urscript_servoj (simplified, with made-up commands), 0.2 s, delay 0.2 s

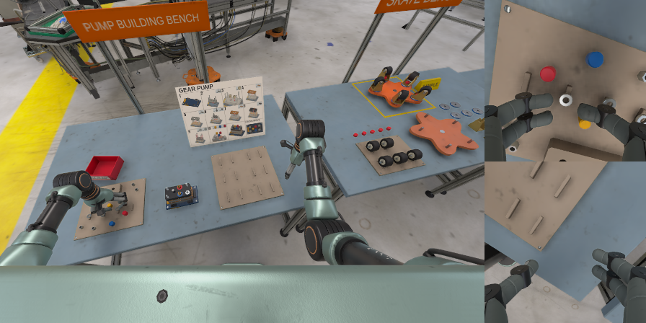R joints 21 -4 87 -3 -108 36, 523 -212 122, 0 0 -100, 81 -59 0, 69, tips 0 -44 146, 12 43 147, -12 43 146. L joints -1 44 74 46 -77 -72, 391 542 22, 0 -1 -100, -48 87 -1, 27, tips 0 22 130, 12 -22 131, -12 -22 131. Torso joints 886. Base. Head 0 56. Camera 124 2 777, 55 0 -83, 0 -100 0
right: servoj([0.3591, -0.0632, 1.5247, -0.0565, -1.8782, 0.6303])
right: rq_move(115)
right: set_thumb([0.000, -0.044, 0.146])
right: set_index([0.012, 0.043, 0.147])
right: set_middle([-0.012, 0.043, 0.146])
left: servoj([-0.0204, 0.7719, 1.2920, 0.8005, -1.3511, -1.2641])
left: rq_move(201)
left: set_thumb([0.000, 0.022, 0.130])
left: set_index([0.012, -0.022, 0.131])
left: set_middle([-0.012, -0.022, 0.131])
set_torso([0.886])
set_base([0.000, 0.000, 0.0000])
set_head([-0.0012, 0.9808])

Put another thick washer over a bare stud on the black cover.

right: servoj([0.3591, -0.0636, 1.5247, -0.0576, -1.8785, 0.6301])
left: servoj([-0.0159, 0.7612, 1.2730, 0.7868, -1.3380, -1.2731])
left: rq_move(200)
left: set_index([0.012, -0.021, 0.130])
left: set_middle([-0.012, -0.021, 0.131])
set_head([0.0016, 0.9808])
